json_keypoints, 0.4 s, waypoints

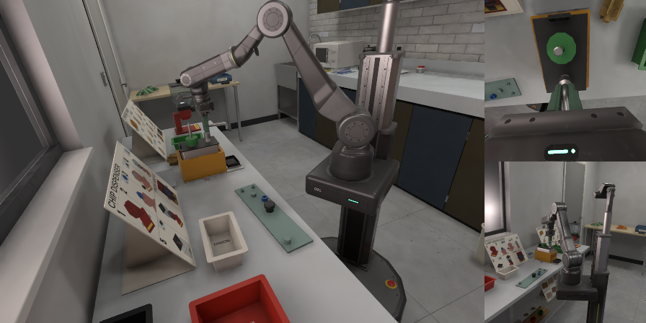R 253 -560 203, 0 1 -100, -49 -87 -1, 12. Base. Camera 923 271 564, -65 -61 -45, -65 75 -9
{"arm": {"points": [253.2, -561.1, 323.1, 260.9, -546.4, 203.2, 245.3, -574.4, 203.1]}, "base": [0.0, 0.0, 0.000]}

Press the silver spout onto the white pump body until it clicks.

{"arm": {"points": [253.5, -561.4, 320.5, 265.3, -539.9, 200.7, 242.4, -581.2, 200.3]}, "base": [-0.2, -0.1, -0.001]}
